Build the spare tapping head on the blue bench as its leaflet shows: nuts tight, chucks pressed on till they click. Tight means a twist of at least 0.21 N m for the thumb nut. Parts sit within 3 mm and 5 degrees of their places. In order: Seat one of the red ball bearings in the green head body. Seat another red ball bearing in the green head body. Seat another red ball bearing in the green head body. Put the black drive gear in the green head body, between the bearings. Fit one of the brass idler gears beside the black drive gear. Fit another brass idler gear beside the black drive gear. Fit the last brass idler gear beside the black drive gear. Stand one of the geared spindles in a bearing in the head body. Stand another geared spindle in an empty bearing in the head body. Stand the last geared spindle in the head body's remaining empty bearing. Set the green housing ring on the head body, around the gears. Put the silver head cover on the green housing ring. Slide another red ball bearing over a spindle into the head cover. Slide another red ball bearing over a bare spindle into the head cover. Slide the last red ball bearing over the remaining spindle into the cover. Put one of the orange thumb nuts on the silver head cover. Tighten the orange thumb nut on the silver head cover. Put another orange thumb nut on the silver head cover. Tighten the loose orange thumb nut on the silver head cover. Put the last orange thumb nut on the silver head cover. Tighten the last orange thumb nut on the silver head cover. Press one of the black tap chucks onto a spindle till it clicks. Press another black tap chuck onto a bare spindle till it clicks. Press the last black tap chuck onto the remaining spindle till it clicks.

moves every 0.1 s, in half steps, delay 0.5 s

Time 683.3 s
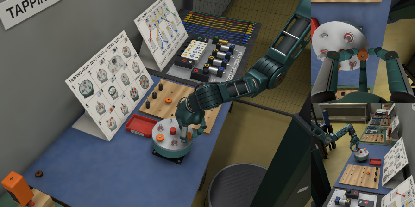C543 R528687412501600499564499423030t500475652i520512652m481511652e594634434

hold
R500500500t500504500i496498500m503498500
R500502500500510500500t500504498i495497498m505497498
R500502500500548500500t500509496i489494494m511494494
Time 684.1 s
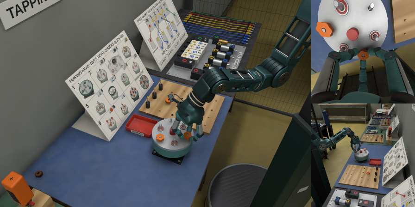C543 R528686412500600499598500522027t500478653i519511653m482510652e604641444

R503498499501610498500
R503498499501610498500
R501500498503602499500t500509496i489494495m510494495
R503498499503562499500t500503499i496498499m504498499
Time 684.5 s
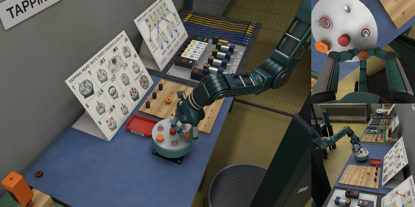C543 R528687412501600499595499470024t500479652i518510652m483510651e601639440

R503498499501514498500t500499500i501500500m499500500
R503500499499458497500t500499500
R502500501499414497500t500499500i502501500m499501500
R502500501500394500500t500498500i502501500m498501500
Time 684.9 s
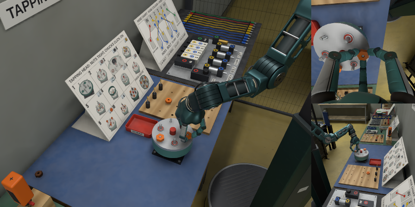C543 R528687412499600499543499410024t500479652i518510651m483510652e592632432

R502500501499390502500t500498499i502501499m498501499
R500500500499390502500
R499500502499392502500i501500500
R499500502499392502500m498501500
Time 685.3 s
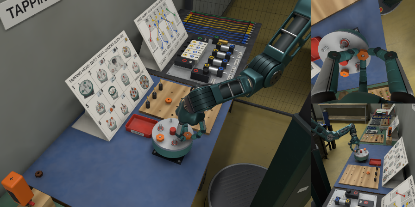C543 R528687412500600499530499405027t500477652i519511652m482510652e589630431

R499500502499398502500t500501501i500500502m500500502
R499500502499436502500t500503501i498499501m502499501
Rt500504501i497498501
Rt500505500i495497500m504498500
